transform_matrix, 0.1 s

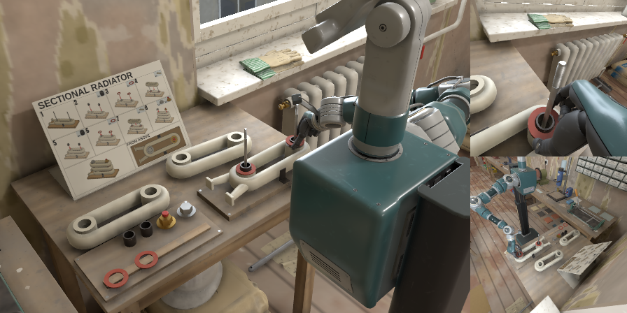R 571 -405 74, 36 27 -89, 62 -79 1, 35, tips 15 11 125, 15 78 125, 6 45 67, -10 41 59, -21 41 53. Base. Camera -289 554 941, 62 -52 -59, -65 -76 -1
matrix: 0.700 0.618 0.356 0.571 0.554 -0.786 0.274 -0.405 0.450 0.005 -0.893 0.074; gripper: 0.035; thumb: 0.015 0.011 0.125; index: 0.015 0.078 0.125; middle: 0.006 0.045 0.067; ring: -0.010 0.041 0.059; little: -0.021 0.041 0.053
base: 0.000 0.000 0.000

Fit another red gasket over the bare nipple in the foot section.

matrix: 0.700 0.619 0.356 0.572 0.554 -0.786 0.274 -0.405 0.450 0.005 -0.893 0.072; gripper: 0.020; thumb: 0.015 0.017 0.124; index: 0.016 0.073 0.125
